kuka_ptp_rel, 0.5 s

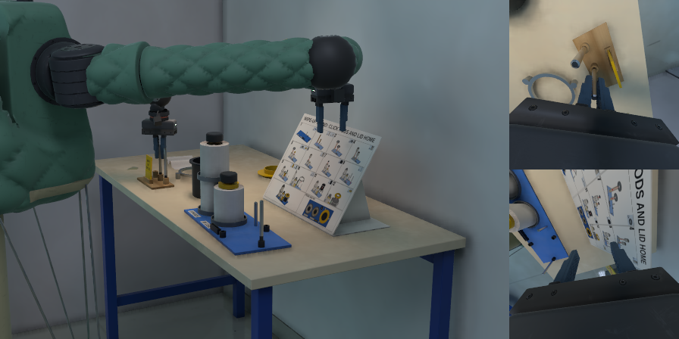R joints 98 52 -98 101 -86 87 -23, 801 -298 283, 0 0 -100, 95 -32 0, 58. L joints 95 65 -116 113 83 -70 -90, 676 395 98, 0 0 -100, -66 75 0, 10. Torso joints 688. Base. Camera -720 -1828 697, 61 75 -24, 78 -63 0

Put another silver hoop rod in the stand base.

R: PTP_REL {A1 0.01, A2 0.03, A3 0.01, A4 0.06, A5 -0.01, A6 0.00, A7 0.03}
L: PTP_REL {A1 1.45, A2 0.72, A3 1.19, A4 0.88, A5 1.29, A6 -2.18, A7 -0.27}
L: GRIP(0.1)
